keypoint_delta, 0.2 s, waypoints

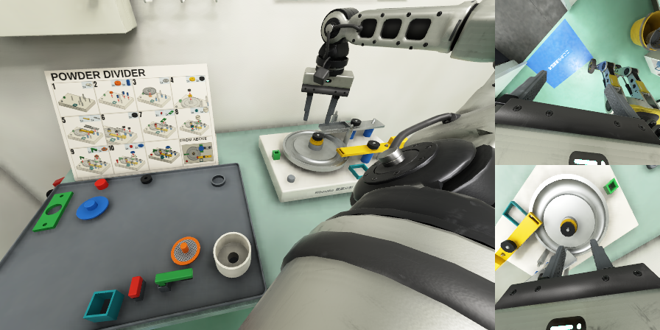R 196 265 496, 0 100 0, -96 0 29, 47. L -428 224 -287, 0 100 0, 68 0 73, 110. Base. Head -47 42. Camera 421, 0 67 74, 100 0 0

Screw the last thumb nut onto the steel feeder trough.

R480502492502500511498500489 L500500500 B500500500
